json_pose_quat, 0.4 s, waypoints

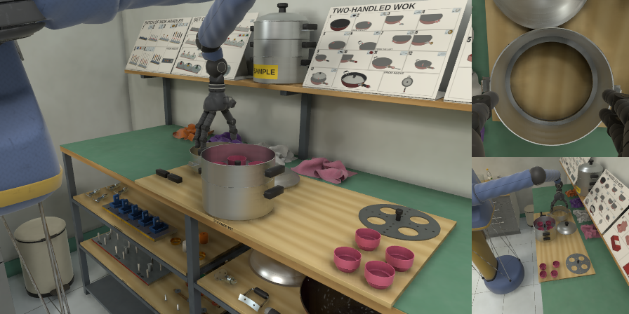R 831 157 124, 0 0 -100, -100 -1 0, 147, tips 0 -85 177, 15 84 178, -15 84 178. Camera -44 -806 473, 68 67 -31, 70 -71 0
{"arm": {"position": [0.831, 0.157, 0.124], "rotation": [0.000, 0.712, -0.703, -0.001], "gripper": 0.147, "thumb": [0.000, -0.085, 0.177], "index": [0.015, 0.084, 0.178], "middle": [-0.015, 0.084, 0.178]}}

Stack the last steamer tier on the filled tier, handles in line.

{"arm": {"position": [0.833, 0.156, 0.077], "rotation": [0.000, 0.711, -0.703, -0.001], "gripper": 0.152, "thumb": [0.000, -0.090, 0.177], "index": [0.015, 0.089, 0.178], "middle": [-0.015, 0.089, 0.178]}}
